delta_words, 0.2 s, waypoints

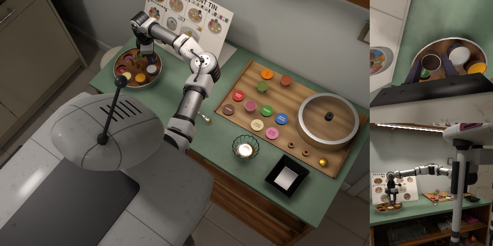R -257 1266 954, 1 100 0, 0 0 -100, 50. Base. Camera 1312, -8 89 44, 100 9 0

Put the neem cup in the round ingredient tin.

R right 1 up 3 tipaway 0 open 8 B500500500
